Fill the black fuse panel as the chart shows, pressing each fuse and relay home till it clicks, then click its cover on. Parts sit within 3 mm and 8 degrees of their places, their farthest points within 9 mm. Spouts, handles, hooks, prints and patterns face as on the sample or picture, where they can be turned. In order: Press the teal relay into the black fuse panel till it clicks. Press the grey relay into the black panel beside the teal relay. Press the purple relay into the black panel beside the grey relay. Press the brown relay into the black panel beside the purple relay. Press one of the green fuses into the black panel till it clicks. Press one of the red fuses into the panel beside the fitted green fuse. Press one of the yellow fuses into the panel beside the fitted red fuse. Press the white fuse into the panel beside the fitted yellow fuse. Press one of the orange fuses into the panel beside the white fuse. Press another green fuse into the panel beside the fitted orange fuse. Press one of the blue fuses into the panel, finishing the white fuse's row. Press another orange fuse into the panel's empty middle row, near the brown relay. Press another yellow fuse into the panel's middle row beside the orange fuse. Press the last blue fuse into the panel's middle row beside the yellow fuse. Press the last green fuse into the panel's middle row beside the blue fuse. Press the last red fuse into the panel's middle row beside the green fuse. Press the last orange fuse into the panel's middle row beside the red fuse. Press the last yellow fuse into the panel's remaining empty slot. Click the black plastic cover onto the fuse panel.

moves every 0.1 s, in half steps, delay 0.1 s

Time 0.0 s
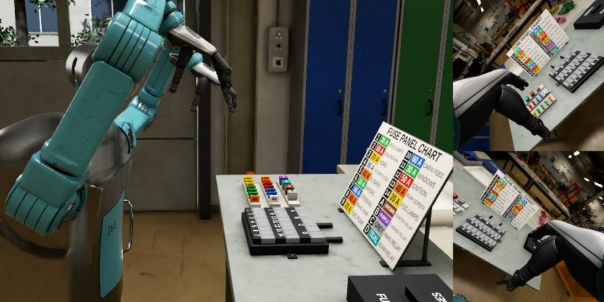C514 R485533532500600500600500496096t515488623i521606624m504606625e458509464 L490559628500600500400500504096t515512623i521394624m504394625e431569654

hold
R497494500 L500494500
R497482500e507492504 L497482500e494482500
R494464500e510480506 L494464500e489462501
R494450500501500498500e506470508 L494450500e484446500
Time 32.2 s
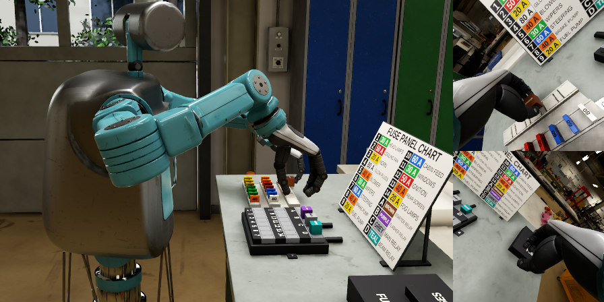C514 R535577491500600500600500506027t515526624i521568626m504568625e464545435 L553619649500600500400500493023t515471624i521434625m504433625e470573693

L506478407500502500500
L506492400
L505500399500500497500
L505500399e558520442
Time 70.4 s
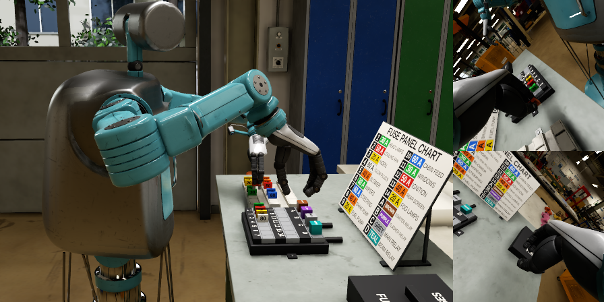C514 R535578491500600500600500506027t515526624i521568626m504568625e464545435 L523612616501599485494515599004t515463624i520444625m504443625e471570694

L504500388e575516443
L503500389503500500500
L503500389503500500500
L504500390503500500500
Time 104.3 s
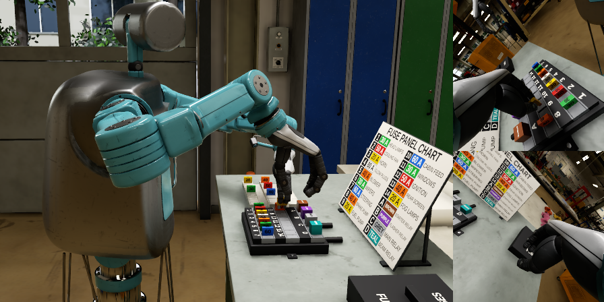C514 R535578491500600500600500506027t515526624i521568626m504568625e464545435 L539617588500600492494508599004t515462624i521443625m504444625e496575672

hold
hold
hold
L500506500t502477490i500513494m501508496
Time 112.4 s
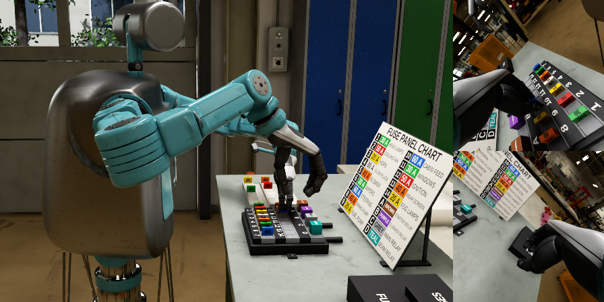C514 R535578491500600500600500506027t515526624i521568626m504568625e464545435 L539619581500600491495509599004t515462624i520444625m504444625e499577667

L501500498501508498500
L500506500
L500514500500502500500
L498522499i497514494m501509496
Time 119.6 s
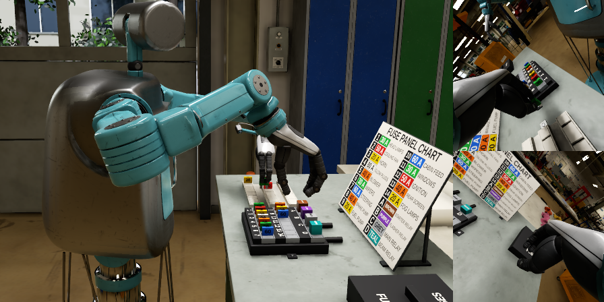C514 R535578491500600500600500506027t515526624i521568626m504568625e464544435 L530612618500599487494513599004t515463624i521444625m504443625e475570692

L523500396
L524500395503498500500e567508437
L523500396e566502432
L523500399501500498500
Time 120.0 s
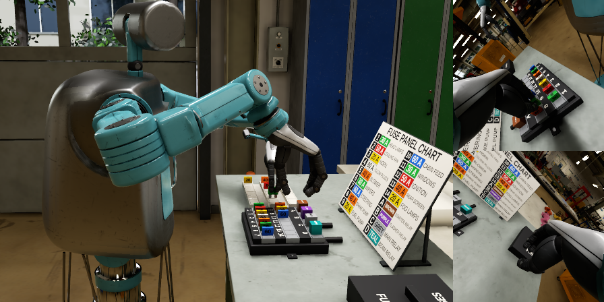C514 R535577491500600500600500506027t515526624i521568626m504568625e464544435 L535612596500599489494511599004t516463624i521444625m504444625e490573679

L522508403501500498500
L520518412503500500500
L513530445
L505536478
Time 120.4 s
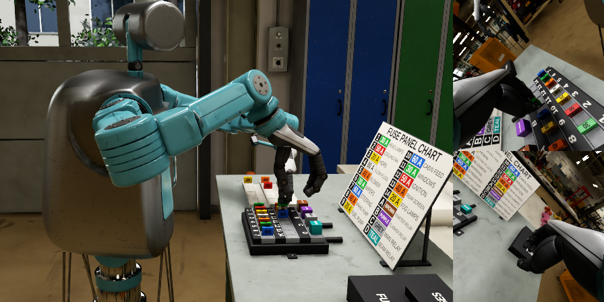C514 R535578491500600500600500506027t515526624i521568626m504568625e464544435 L539614576500600491494509599004t516463624i521444625m504444625e501574663

L500526497
L499510502
hold
hold
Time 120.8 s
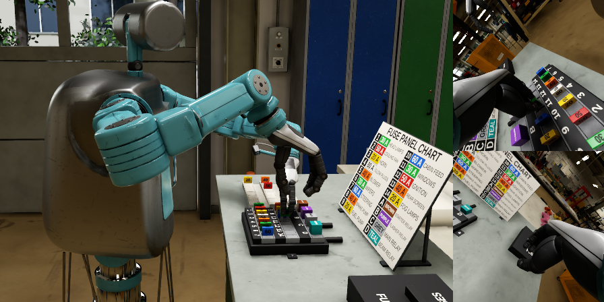C514 R535578491500600500600500506027t515526624i521568626m504568625e464545435 L540619573500600491494509599004t516463624i521444625m504444625e502577661

hold
hold
L500506500t502482493i499513495m500506497
L501514498501500498500t502477490i499516493m501507496
L501520498t503476490m501508496
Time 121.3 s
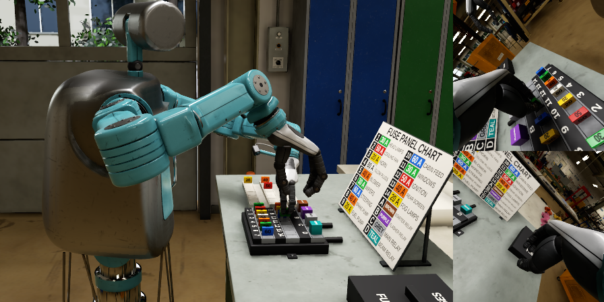C514 R535578491500600500600500506027t515526624i521568626m504568625e464545435 L540619573500600491494509599004t516463624i521444625m504444625e502577661

L500524500t503476490i499517493
L500530503
L499538504
L499536504
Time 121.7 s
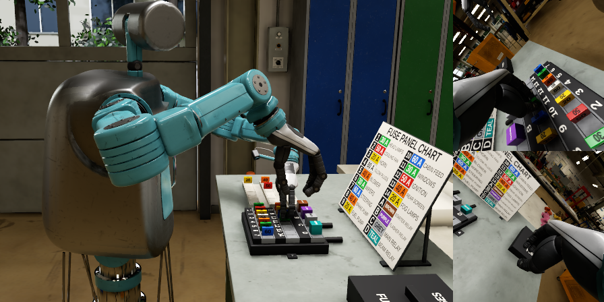C514 R535577491500600500600500506027t515526624i521568626m504568625e464544435 L540622573501600491494509599003t516462624i523445625m505444625e501579660

hold
hold
L499516502t501481493i498512495m500506498
L498506499t500494498i499504498m500502499
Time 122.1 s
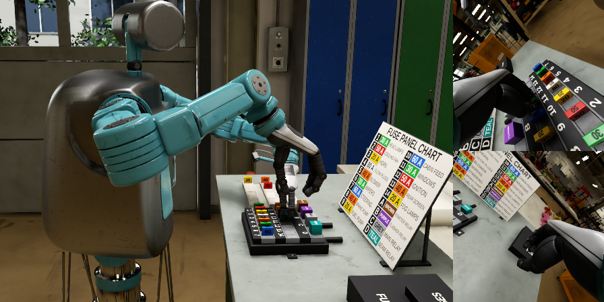C514 R535577491500600500600500506027t515526624i521568626m504568625e464544435 L540623574502600491494509599003t516462624i523445625m505444624e501579661

L498502499t500501500i500499500m500499500
L498502499t500501500i500499500
L500500497t500501500i500498500m500498500
L500496497t500502500i500498500m500498500
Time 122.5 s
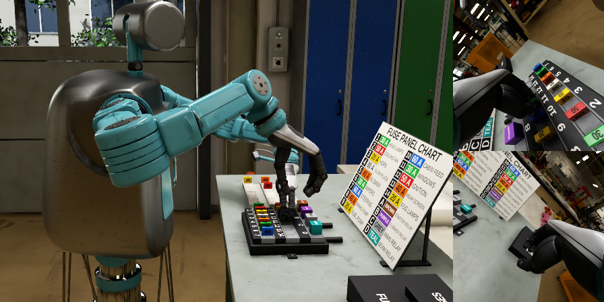C514 R535578491500600500600500506027t515526624i521568626m504568625e464545435 L540623573501600492494508599007t516465624i523443626m505443625e501579660

L500488497i500497500m500497500
L500480497t501501499m500499500
L500470500e506480505
L500464506
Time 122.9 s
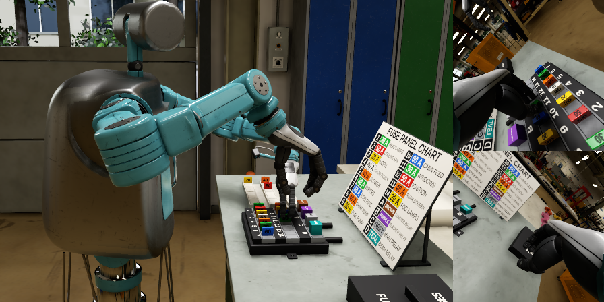C514 R535577491500600500600500506027t515526624i521568626m504568625e464545435 L540620573501600492494508599012t516467624i523440625m505440625e501578660

L498470533i500498500m500499500
L497480566497500500500t499500501i499498500
L497490592t499501501i499499500
L497496605497500500500i499500500m500499501
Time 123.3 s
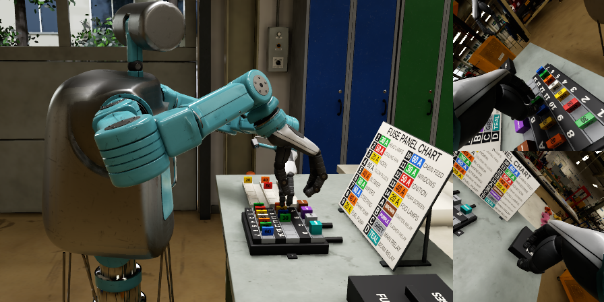C514 R535578491500600500600500506027t515526624i521568626m504568625e464545435 L540615582501600490494510599014t516467624i522438625m505440625e500575666

L496502610497500500500
L495504611497500500500e444488565
L495504611497500500500
L495502611497500500500
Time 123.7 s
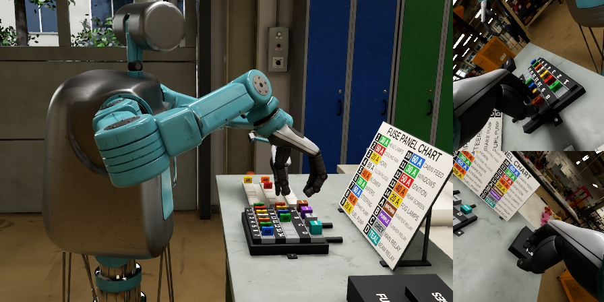C514 R535578491500600500600500506027t515526624i521568626m504568625e464545435 L539615605501599488494512599015t516468624i522439625m505439626e488574680

L495502611497502500500
L496502610497502500500
L496502610497500500500
L496504610497500500500
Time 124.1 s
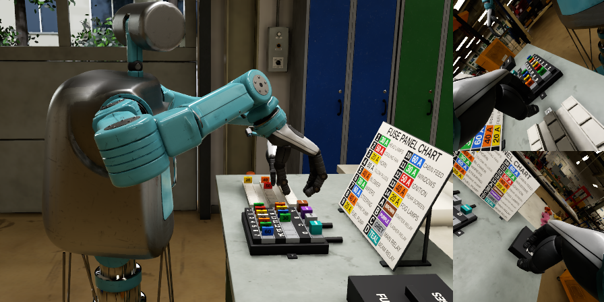C514 R535578491500600500600500506027t515526624i521568626m504568625e464545435 L537615631502599485494515599015t516468624i522439625m505439626e475571692

L496506610497500500500e468482522
L496510610
L497522605499500502500
L495536595499500502500
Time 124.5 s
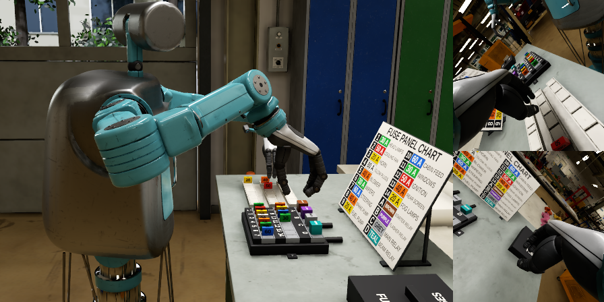C514 R535578491500600500600500506027t515526624i521568626m504568625e464545435 L537616651502599483494517598015t516468624i522439625m505439626e469568695

L497538571
L498532546
L500518521
L499506507
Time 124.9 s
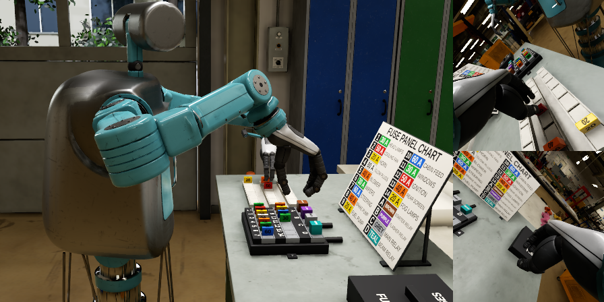C514 R535578491500600500600500506027t515526624i521568626m504568625e464545435 L536624664501598482494518598015t516468624i522439625m505439626e468570695

hold
hold
hold
L500514500
L502526501t499497500i500503500m499503500
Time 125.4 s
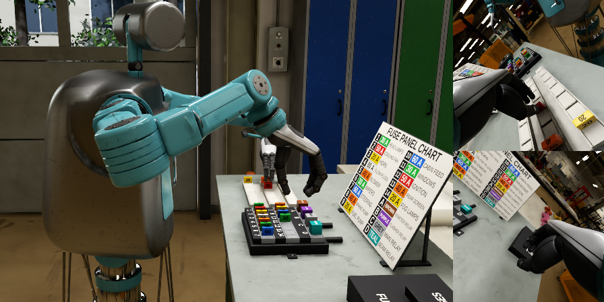C514 R535578491500600500600500506027t515526624i521568626m504568625e464545435 L536625665501599483494517598015t516468624i522439625m505439626e468570695

L500528500t499495500i500505500m499505500
L500520500t500495500i500505500m500506500
Lt500495500i500506500m500506500
Lt500498499i499502499m500502499
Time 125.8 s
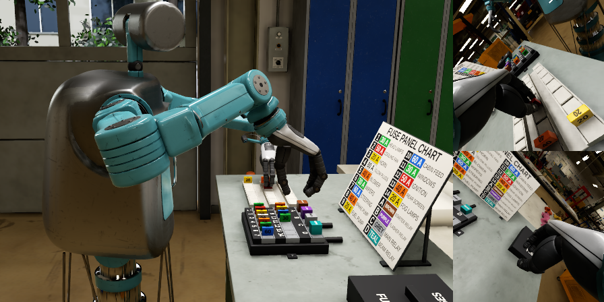C514 R535578491500600500600500506027t515526624i521568626m504568625e464545435 L536629665501599483494517598007t515464625i522443626m504443626e469572694

L500502500t501491497i499506498m500503498
Lt502485494i499509496m501504497
Lt502483494i499510496m501505497
L500500500i499511495m500506497
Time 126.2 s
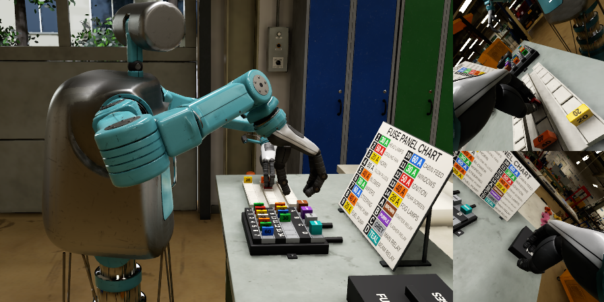C514 R535578491500600500600500506027t515526624i521568626m504568625e464545435 L536629665501599483494517598004t515463624i521444625m504444625e469572694

L500494500
L500482500
L501454498
L501432493
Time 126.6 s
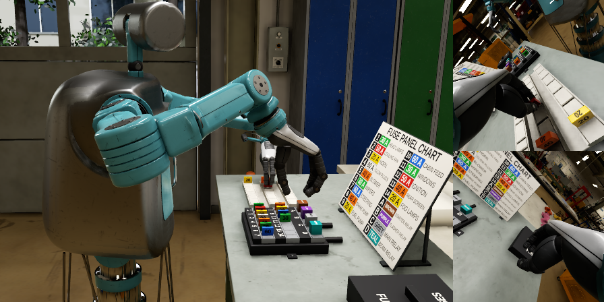C514 R535578491500600500600500506027t515526624i521568626m504568625e464545435 L536626665501599483494517598004t515463624i521444625m503444625e469572694

L502426470e497470510
L503436442
L503462413502500501500
L503486398
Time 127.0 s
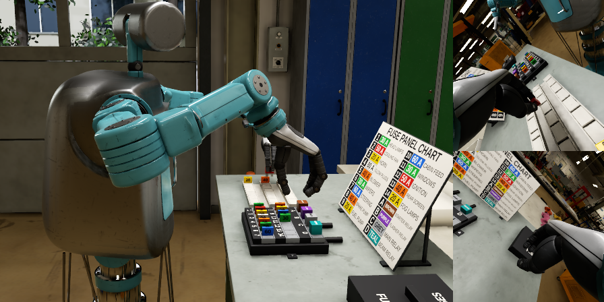C514 R535578491500600500600500506027t515526624i521568626m504568625e464545435 L536612657501599483494517598004t515463624i521444625m503444625e468567696

L504498390503500500500
L505500389
L505500389e535510477
L504502390502500501500
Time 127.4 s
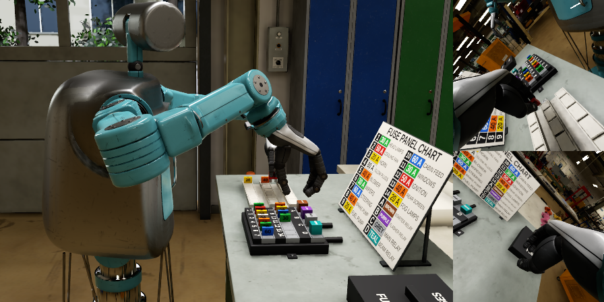C514 R535577491500600500600500506027t515526624i521568626m504568625e464545435 L537612631501599486494514599004t515463624i521444625m503444625e475569692

L504500390503500500500
L504500390
L506498392501500498500
L504500390503500500500e556506450
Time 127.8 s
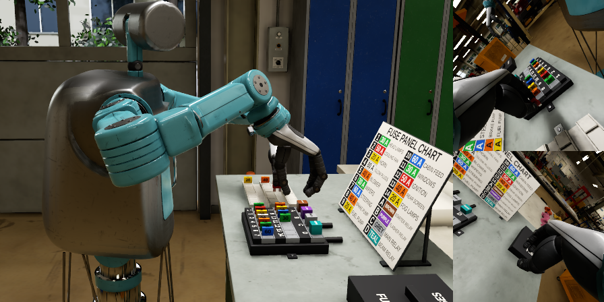C514 R535578491500600500600500506027t515526624i521568626m504568625e464545435 L538612611501599487494513599004t515463624i521444625m503444625e483571686

L504500390
L504500390503500500500
L504500390
L504500390
